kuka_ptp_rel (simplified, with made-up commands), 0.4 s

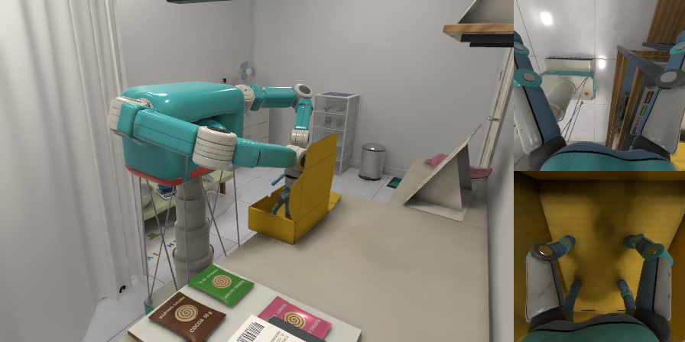R joints 86 20 -87 80 -93 75 123, 449 -4 815, 0 0 -100, -69 72 0, 89, tips 0 -51 123, 51 0 123, 0 52 123, -51 0 123. L joints 57 82 -84 133 -111 67 115, 295 335 783, -3 2 -100, 69 73 -1, 126, tips 0 101 103, 101 0 103, 0 -101 103, -101 0 103. Torso joints 407. Base. Camera 857 -855 1327, -51 79 -34, 84 55 2

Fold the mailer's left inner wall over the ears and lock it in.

R: PTP_REL {A1 0.13, A2 0.07, A3 0.06, A4 0.14, A5 0.06, A6 0.09, A7 0.08}
R: GRIP(88.3)
L: PTP_REL {A1 7.78, A2 1.76, A3 0.81, A4 2.92, A5 9.13, A6 5.91, A7 -0.05}
SET_torso({t1 -1.1})
